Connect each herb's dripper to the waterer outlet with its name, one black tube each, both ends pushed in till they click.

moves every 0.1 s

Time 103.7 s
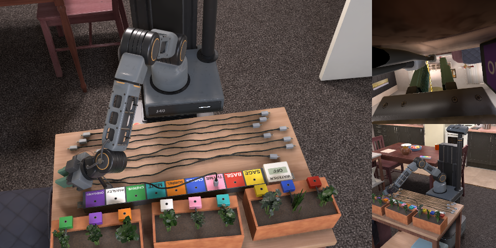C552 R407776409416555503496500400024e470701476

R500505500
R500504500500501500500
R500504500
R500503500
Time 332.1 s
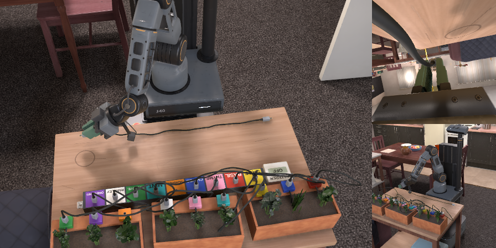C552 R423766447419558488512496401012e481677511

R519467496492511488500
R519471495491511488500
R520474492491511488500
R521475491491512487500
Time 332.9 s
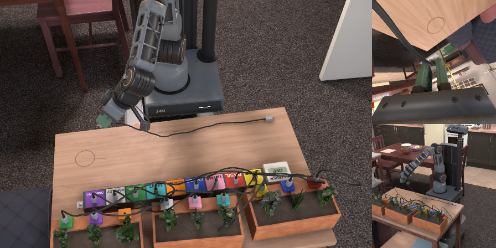C552 R441744440441580492474472407012e485675523

R526486486491511488500
R526488485491511488500
R526489485491511487500
R527489485491512487500
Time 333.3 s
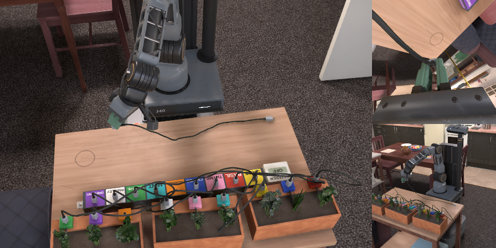C552 R452739434455589490454467417012e485675521

R527490486491512487500
R527491486490511487500
R527493485490511488500
R527494485491511488500
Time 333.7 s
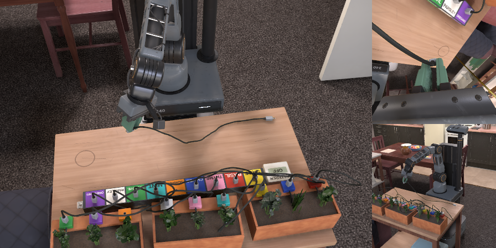C552 R462735429467593484438466429012e486675520

R528495485491511487500
R528495485490511487500
R528497485490511487500
R528498485491511487500
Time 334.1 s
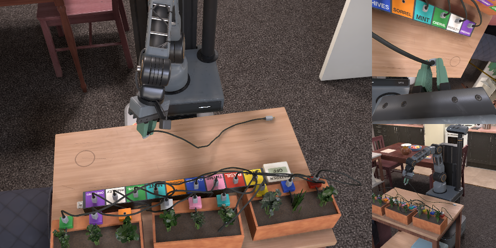C552 R474733422481595476422470446012e486675519

R527502485491512487500
R526506484491512487500
R524511484490511487500
R522516483490511488500
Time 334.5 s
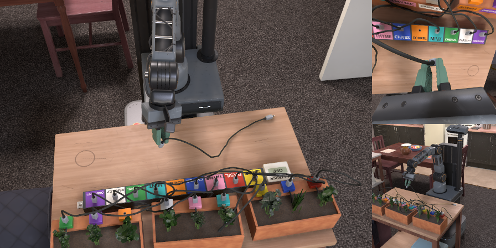C552 R486735415495593464408481466012e487675517

R518521484490511488500
R515524484491511487500
R511528484491511488500
R509532484492510489500
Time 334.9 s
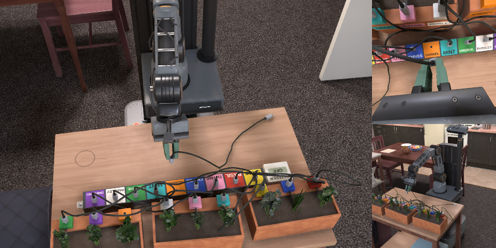C552 R492745408503588452402495483012e488676513

R507532486494506492500
R504529488496503496500
R502523491
R502516494
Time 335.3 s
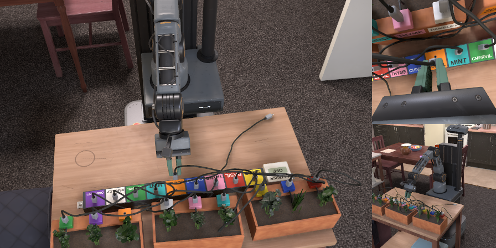C552 R494758403506584446401501490012e488678506

R501508497500500500500
R500503499
hold
hold
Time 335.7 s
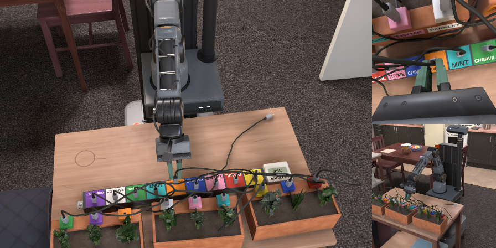C552 R495760402506584446401501490012e488679505

R500505499
R500511498
R500514498500499499500
R500513499
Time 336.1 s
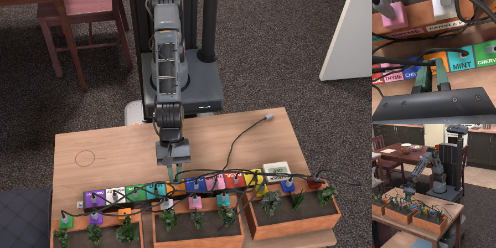C552 R495764401507584446401502489012e488680503

R500511500500499500500
R501509500
R501507500
R500506500
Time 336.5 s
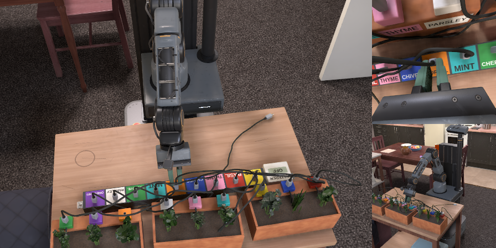C552 R495768401507584446401501488012e488681501

R500505500
R500505500
R500505500
R500506501501500500500
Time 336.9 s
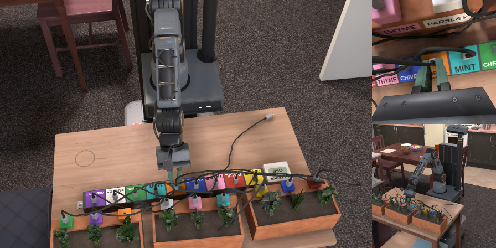C552 R495769401507584446401501489012e488681500

R500507501502500500500
R500508501
R500508501503500500500
R500509501
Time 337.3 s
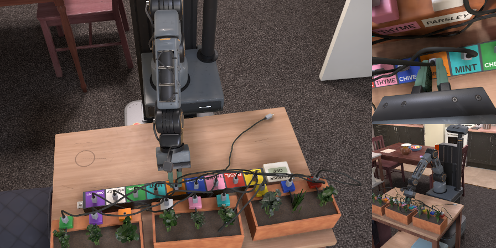C552 R495770401507584446401502489012e488681499

R500508501
R500508502
R500507502503500500500
hold
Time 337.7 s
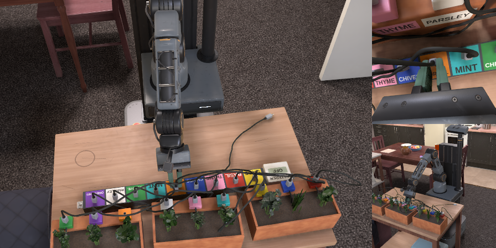C552 R495770401507584446401502489012e488681499

hold
R500504501501500500500
R500501501
R500500500
R500499500500500499500
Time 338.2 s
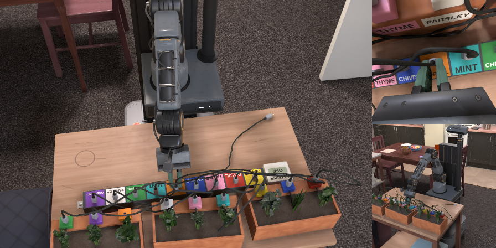C552 R495770401507584447401502489012e488681499

hold
R500500500
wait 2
R501500500500500500512
hold
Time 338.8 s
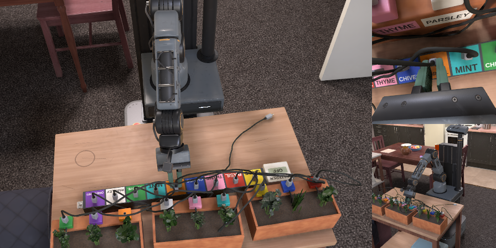C552 R495770401508584446401502489012e488681499

hold
R500500500
hold
hold
R500496502
